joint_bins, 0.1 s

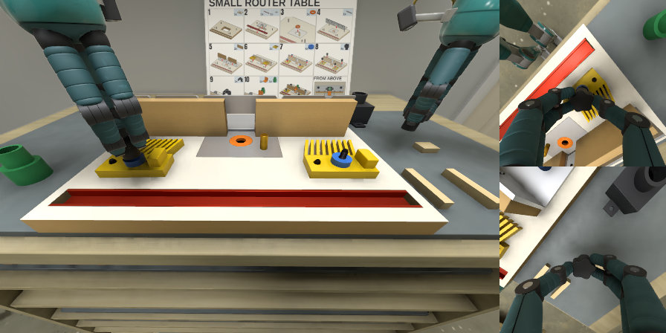R joints 80 77 -59 113 -91 88 -81, 457 -275 83, 1 0 -100, 71 -70 1, 22, tips 0 -21 145, 12 18 146, -12 19 147. L joints 106 68 -85 131 -88 77 129, 368 151 89, 0 0 -100, 72 69 0, 22, tips 0 21 145, 12 -19 147, -12 -18 146. Torso joints 432. Base. Head 0 38. Camera 189 0 179, 79 0 -62, 0 -100 0

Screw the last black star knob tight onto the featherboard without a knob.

133 126 130 135 132 133 103 14 128 128 128 128 128 128 128 128 128 129 128 127 128 128 128 83 16 128 128 128 128 128 128 128 128 128 128 128 128 128 128 128
